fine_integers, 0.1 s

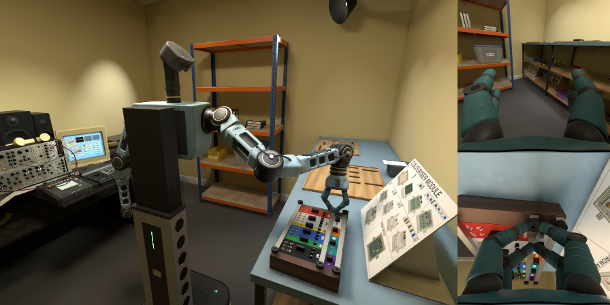R 122 -682 928, -26 -1 -97, 5 -100 0, 13, tips 18 -15 130, 19 15 130, -19 5 127, -19 -5 127. L 205 260 733, 83 -54 10, -55 -84 4, 112, tips 19 66 131, 19 -66 131, -19 -66 131, -19 66 131. Base. Camera -776 -673 1401, 86 42 -28, 44 -90 -2
12229,-68247,92782,31087,715,-4086,1322,1822,-1478,12992,1857,1464,13009,-1857,546,12723,-1857,-476,12719,20518,25988,73281,17875,-4950,19472,11170,1857,6608,13106,1857,-6601,13108,-1857,-6603,13107,-1857,6609,13104,0,0,0

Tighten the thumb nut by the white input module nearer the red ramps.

12223,-67875,92816,31268,-2291,-4112,0,1894,487,12050,1857,-1488,11349,-1857,-1523,11429,-1857,1614,11358,20517,26001,73276,17855,-4939,19484,11170,1857,6610,13104,1857,-6606,13105,-1857,-6607,13105,-1857,6614,13101,-21,7,-2
